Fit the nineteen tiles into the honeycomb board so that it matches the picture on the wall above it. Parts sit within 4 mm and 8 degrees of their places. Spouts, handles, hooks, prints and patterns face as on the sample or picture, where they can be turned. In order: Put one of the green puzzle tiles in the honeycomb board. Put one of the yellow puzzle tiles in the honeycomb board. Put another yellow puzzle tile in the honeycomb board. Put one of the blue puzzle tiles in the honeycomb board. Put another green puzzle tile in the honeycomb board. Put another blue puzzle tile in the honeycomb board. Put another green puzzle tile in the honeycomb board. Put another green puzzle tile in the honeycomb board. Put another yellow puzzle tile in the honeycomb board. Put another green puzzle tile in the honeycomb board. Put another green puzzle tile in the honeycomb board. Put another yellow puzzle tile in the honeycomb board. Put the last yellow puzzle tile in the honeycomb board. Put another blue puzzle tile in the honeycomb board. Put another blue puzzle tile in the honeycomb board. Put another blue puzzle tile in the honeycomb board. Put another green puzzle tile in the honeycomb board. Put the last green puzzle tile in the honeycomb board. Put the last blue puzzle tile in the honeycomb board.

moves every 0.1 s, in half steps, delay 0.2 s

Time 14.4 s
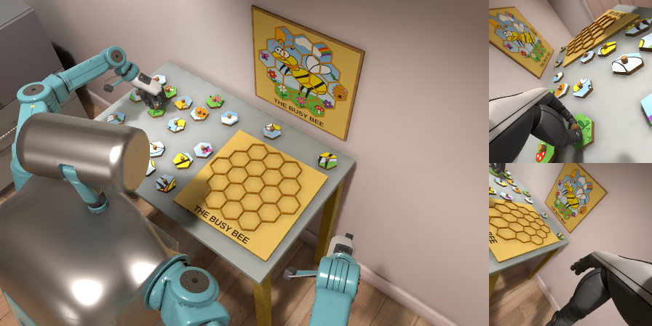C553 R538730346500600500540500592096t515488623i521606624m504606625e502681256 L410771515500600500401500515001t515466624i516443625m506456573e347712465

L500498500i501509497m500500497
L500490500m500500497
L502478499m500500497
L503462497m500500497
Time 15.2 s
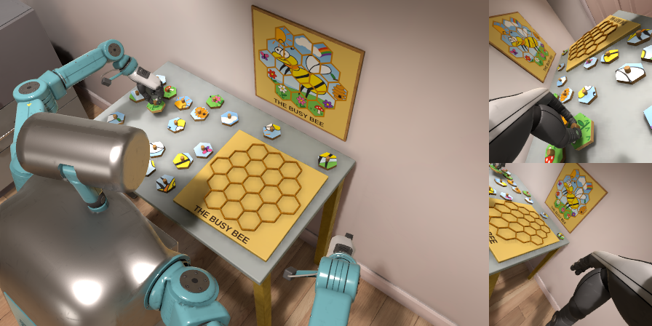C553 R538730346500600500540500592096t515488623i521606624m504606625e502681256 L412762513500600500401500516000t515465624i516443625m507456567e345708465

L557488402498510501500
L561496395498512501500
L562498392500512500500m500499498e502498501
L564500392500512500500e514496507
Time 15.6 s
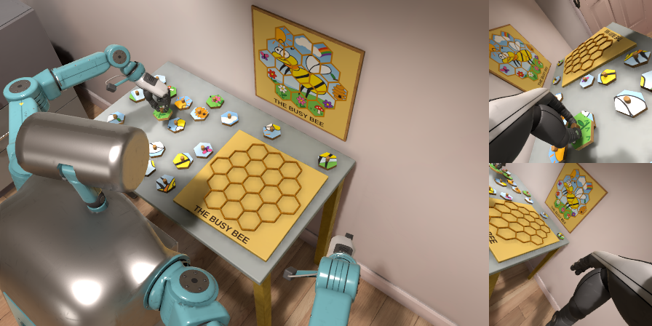C553 R538730346500600500540500592096t515488623i521606624m504606625e503680256 L423758493500600500403499523000t515465624i516443625m507456564e341706463

L564500392498512499500e521498509
L564500392498512499500e532502512
L562500392499512498500e541504514
L562500392500512500500e550504516
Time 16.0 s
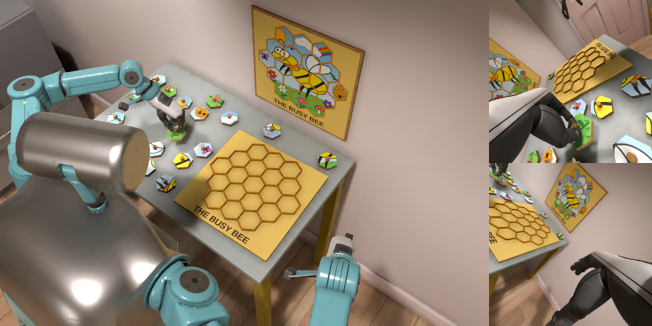C553 R538730346500600500540500592096t515488623i521606624m504606625e503680256 L438758468500600500405500532001t515465624i516443625m507455562e345706465

L562500392498512501500e562504516
L564500392499512498500e572504514
L564500392499512498500
L562502392500512500500
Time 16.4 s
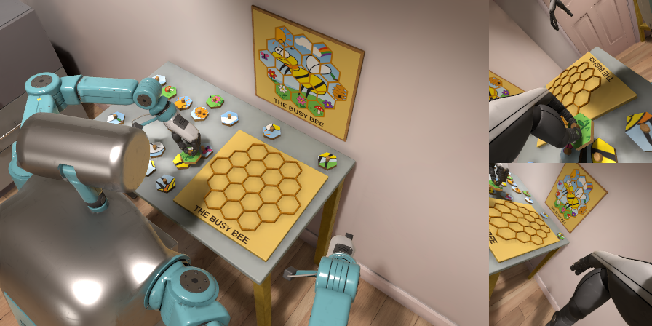C553 R538730346500600500540500592096t515488623i521606624m504606625e502681256 L452758445500600500409500541001t515465624i516443625m507455562e358707468

L561506395498512501500
L552508409500510500500
L542510427499508498500e571506493
L525510454
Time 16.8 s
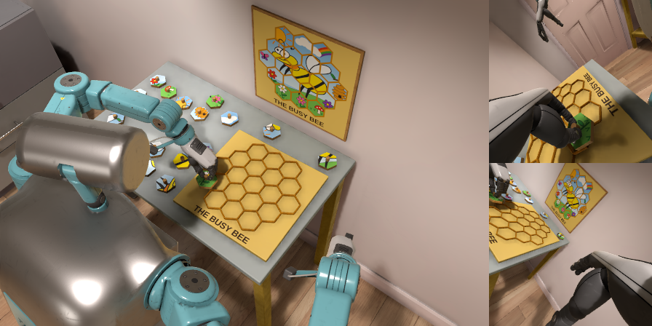C553 R538730346500600500540500592096t515488623i521606624m504606625e502680256 L464759424499600501412499548001t515465624i516443625m507455562e377709469

L513508480
hold
hold
L500500500
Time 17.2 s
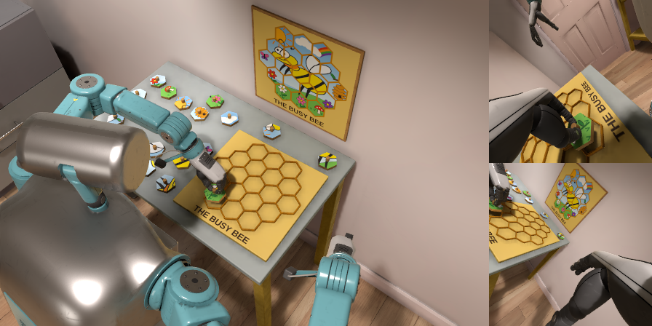C553 R538730346500600500540500592096t515488623i521606624m504606625e502681256 L466760420500600500413500549001t515465624i516443625m507455562e383710468

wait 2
L498510501500498500500
L496520501500496500500
L496524501
L498524501500498500500
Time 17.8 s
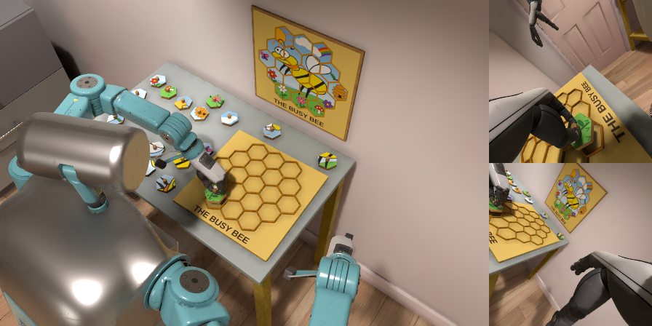C553 R538730346500600500540500592096t515488623i521606624m504606625e502681256 L466762420500600500412500548001t515465624i516443625m507455562e383711468

L501520502
L501516502
L500512500
L500508500t501493498i501507498
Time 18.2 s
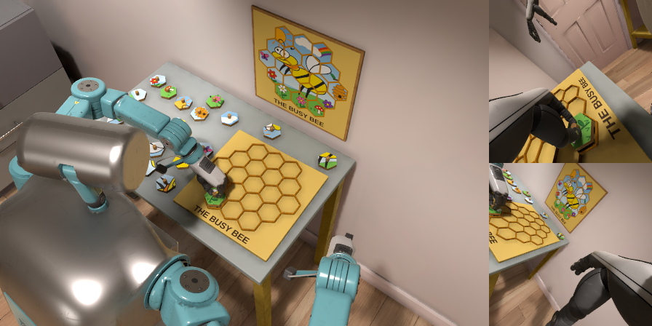C553 R538730346500600500540500592096t515488623i521606624m504606625e502681256 L466767420500600500412500547001t515465624i516443625m507455562e382713468

Lt500498499i500502499
Lt500501500i500499500
Lt500501500i500499500
Lt500502500i500498500
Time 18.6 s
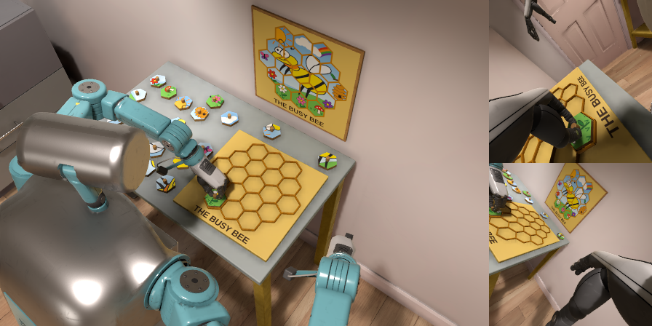C553 R538730346500600500540500592096t515488623i521606624m504606625e502681256 L466768420500600500412500547004t515466624i516441625m507455562e382714467

Lt500502500i499498500
Lt500503500i499497500
Li499497500m500501503
Lm500501504
Li500498500m500501508
Lt500503500i500497500
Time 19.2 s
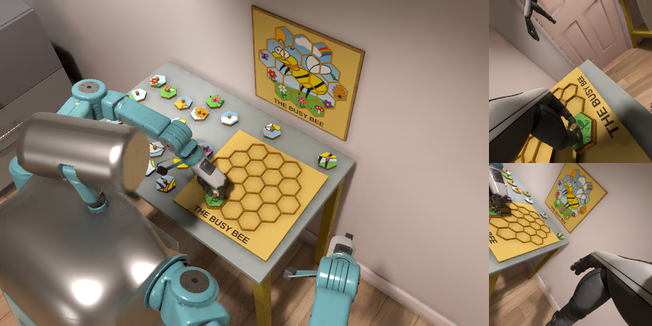C553 R538730346500600500540500592096t515488623i521606624m504606625e502681256 L466768420500600500412500547008t515469624i515437625m507456565e382714467

L500494500i500497500m500500503
L500486500m500500502
L500474500m500500502
L494468502500504500500
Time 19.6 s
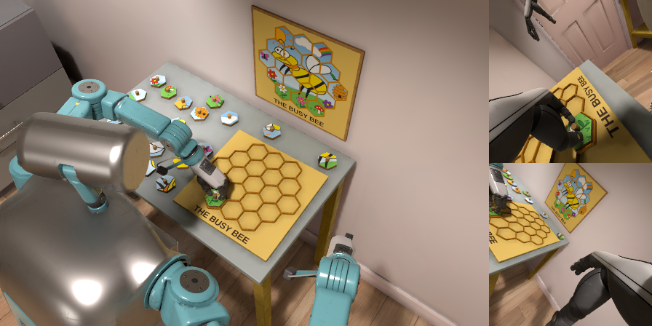C553 R538730346500600500540500592096t515488623i521606624m504606625e502681256 L466767420500600500412500547012t515472624i515434625m507456570e382713468

L477468508500514500500m499500502
L455472518501528502500m499500502
L426480532501548502500
L400490543500564500500
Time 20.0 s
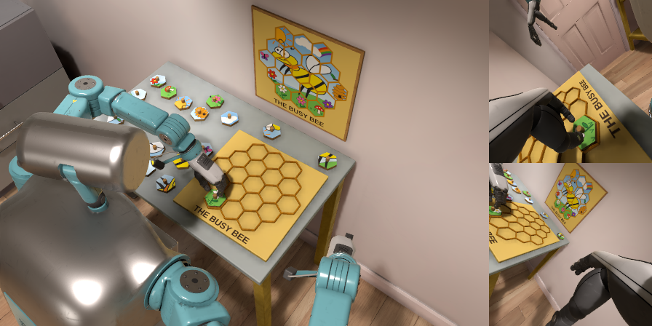C553 R538730346500600500540500592096t515488623i521606624m504606625e502681256 L463761421500600500415500553012t515472624i515433625m506457573e378710469

L385502549498574501500m500500501
L385512549498576501500
L397520542499568502500e444504492
L416524535501556502500e463500493
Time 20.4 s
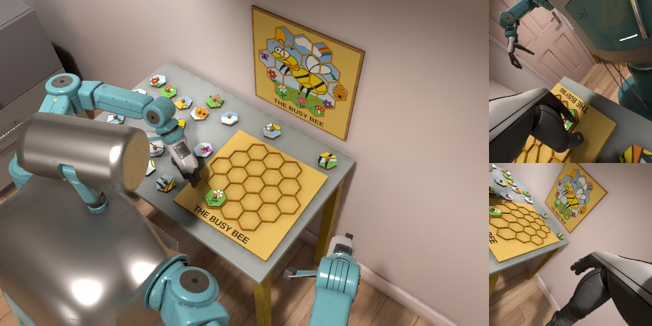C553 R538730346500600500540500592096t515488623i521606624m504606625e502681256 L442759430500600500448500585012t515472624i515433626m506457574e361710468

L448522522501536502500
L474518511501518502500
L491512505
hold
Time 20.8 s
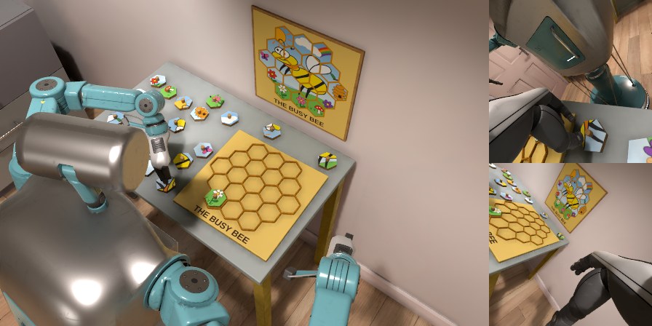C553 R538730346500600500540500592096t515488623i521606624m504606625e502680256 L427763436501600500479500598012t515472624i515433626m506457574e355711467

L500502500
hold
hold
L500510500
L500520500t500498500i500503500
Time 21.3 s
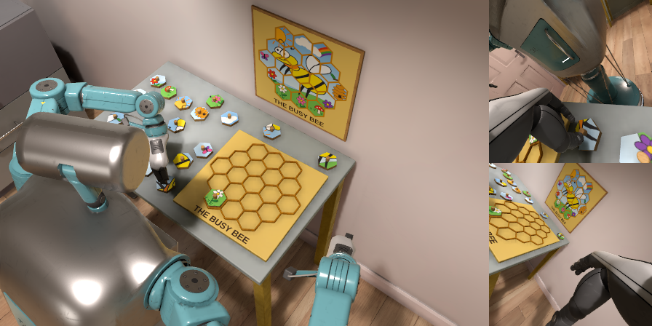C553 R538730346500600500540500592096t515488623i521606624m504606625e502680256 L426765437500600500481500598012t515472624i515433626m506457574e355711467

L500526500i500504499
L500526500t500499500i500502500
L500522500t500498500i500503500
L500516500t501495499i501506499m500500498
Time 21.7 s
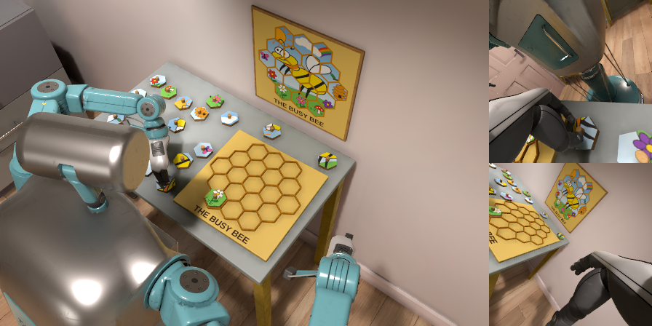C553 R538730346500600500540500592096t515488623i521606624m504606625e502680256 L426769437500600500481500598009t515471624i515436625m506457574e355713467

Lt500497500i500504500m500499500
L501502502t500497500i500504500m500500501
Li500503501m500500501
Lt500497500i501504500
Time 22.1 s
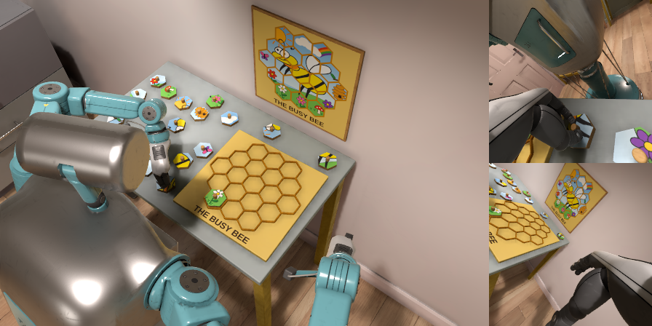C553 R538730346500600500540500592096t515488623i521606624m504606625e502680256 L426771437500600500480500598004t515467624i516440625m506456573e356714467

Lt500502500i501506500
Lt500499500i500503499
Lt500494499i500506498m500500498
L500502500t501489497i501508496m500500497
